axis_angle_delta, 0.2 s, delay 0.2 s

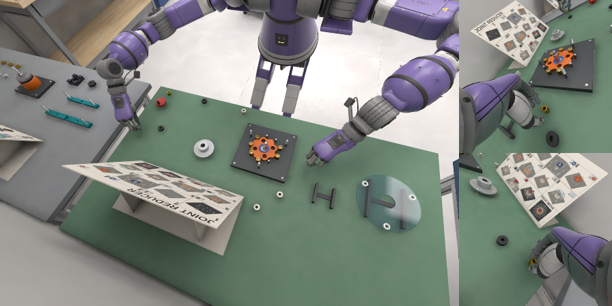R 556 -452 33, 0 0 -100, 87 50 0, 7, tips 15 36 124, 24 59 125, 6 55 125, -10 42 57. L 490 251 50, 0 0 -100, -71 70 0, 24, tips 15 -27 125, 24 -67 126, 6 -66 126, -10 -40 66. Base. Camera 876 135 696, -42 -24 -88, -36 93 -8

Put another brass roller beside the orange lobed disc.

right position: -1.6 7.8 2.4; rotation: 0.42 0.91 -0.03 1.3; gripper: 0.0; thumb: 0.2 1.5 -0.5; index: -0.2 -1.0 -0.3; middle: -0.1 -0.6 -0.3; ring: 0.0 0.1 -0.1
left position: 0.0 0.0 0.0; thumb: 0.0 0.0 0.0; index: 0.0 0.0 0.0; middle: 0.0 0.0 0.0; ring: 0.0 0.0 0.0
